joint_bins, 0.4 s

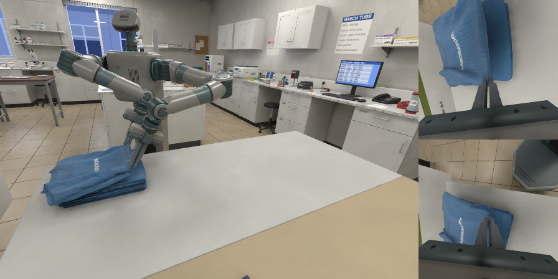R joints 98 -21 -112 98 -94 90 81, 438 147 126, 32 -33 -89, -53 71 -45, 6. L joints 81 60 -94 104 -88 54 -103, 627 285 126, 22 -40 -89, -53 72 -45, 6. Torso joints 748. Base. Camera 1295 719 555, -91 -16 -38, -19 98 4

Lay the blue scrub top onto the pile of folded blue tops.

109 121 128 114 119 138 127 9 123 135 119 132 119 113 128 9 129 128 128 128
